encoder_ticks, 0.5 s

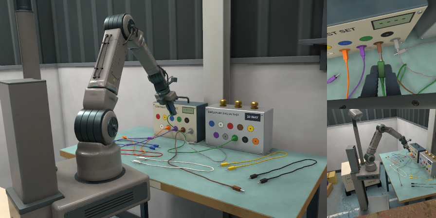R joints -32 27 -5 102 -20 26 40, 606 245 174, 47 3 -88, 7 -100 0, 11. Torso joints 572. Base. Camera -335 -818 450, 63 76 -18, 77 -64 -4
1680,2357,1988,3210,1824,2347,2500,11,572,0,0,2048

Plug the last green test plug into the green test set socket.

1729,2444,2047,3145,1843,2320,2404,0,572,0,0,2048
